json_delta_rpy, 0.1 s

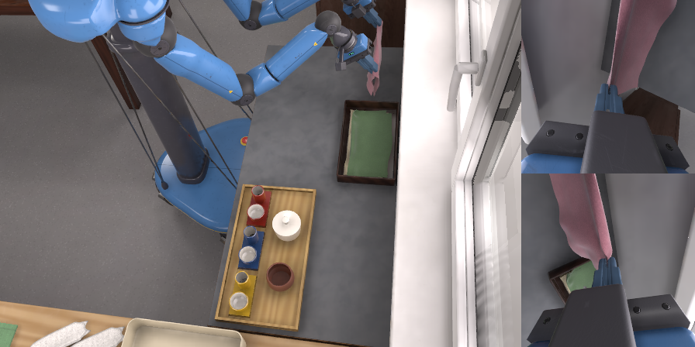R 618 27 160, 59 0 -81, 81 0 59, 2. L 620 226 159, 59 -1 -81, -81 0 -59, 2. Base. Camera 645 -1162 1479, -20 50 -84, 98 16 -14

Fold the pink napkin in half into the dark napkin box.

{"right": {"position": {"x": 0.3, "y": -10.8, "z": 5.5}, "rotation": {"roll": -0.1, "pitch": -1.2, "yaw": 0.1}, "grip": 0.04}, "left": {"position": {"x": 0.4, "y": -10.9, "z": 5.3}, "rotation": {"roll": -0.2, "pitch": -1.2, "yaw": -0.1}, "grip": 0.04}}
